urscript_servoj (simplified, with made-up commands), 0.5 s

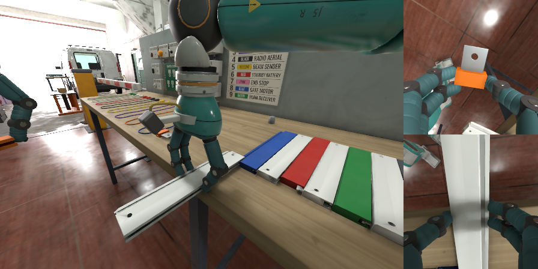R joints 86 31 -71 98 -100 88 -139, 413 12 878, -2 3 -100, 74 68 1, 42, tips 0 -30 145, 12 29 146, -12 29 146. L joints 71 85 -54 122 -85 89 37, 386 301 965, 0 0 -100, 96 -29 0, 32, tips 0 26 146, 12 -26 146, -12 -20 146. Torso joints 471. Base. Head 0 24. Camera 200 0 1056, 91 0 -41, 0 -100 0
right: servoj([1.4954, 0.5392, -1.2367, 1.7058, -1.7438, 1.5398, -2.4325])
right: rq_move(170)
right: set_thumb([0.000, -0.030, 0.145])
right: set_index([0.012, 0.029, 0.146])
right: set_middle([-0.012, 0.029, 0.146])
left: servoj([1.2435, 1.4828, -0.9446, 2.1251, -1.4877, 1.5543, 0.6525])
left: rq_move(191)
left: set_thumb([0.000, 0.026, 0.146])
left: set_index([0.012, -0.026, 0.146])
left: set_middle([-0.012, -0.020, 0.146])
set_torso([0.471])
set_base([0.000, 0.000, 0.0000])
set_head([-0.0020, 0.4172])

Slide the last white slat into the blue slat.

right: servoj([1.4887, 0.5968, -1.2363, 1.6538, -1.7310, 1.5368, -2.5387])
right: rq_move(200)
right: set_thumb([0.000, -0.005, 0.137])
right: set_index([0.012, 0.007, 0.139])
right: set_middle([-0.012, 0.008, 0.139])
left: rq_move(222)
left: set_thumb([0.000, 0.019, 0.144])
left: set_index([0.012, -0.015, 0.143])
left: set_middle([-0.012, -0.020, 0.147])
set_base([0.000, 0.000, -0.0002])
set_head([-0.0050, 0.4166])
